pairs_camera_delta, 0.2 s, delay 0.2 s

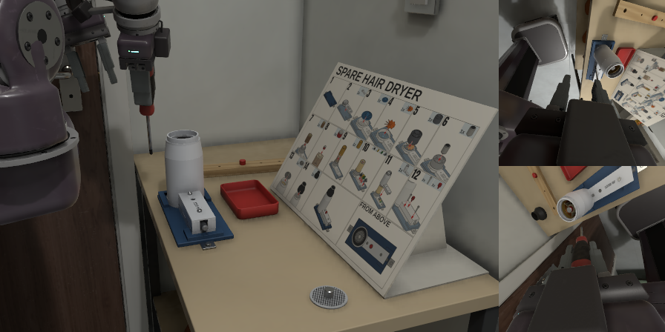R -177 -128 849, -7 71 71, -1 71 -71, 30. L -281 -157 929, 28 94 20, 94 -31 12, 43. Base. Camera 429, 0 -94 -35

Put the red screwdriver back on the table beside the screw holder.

R: position x=+21 y=-14 z=-16 rotation rx=+15.4 ry=-12.5 rz=-13.1 grip=-30 | L: position x=+58 y=-28 z=-43 rotation rx=-10.6 ry=-0.4 rz=-15.1 | base forward=+0 left=+0 turn_left=+0.0
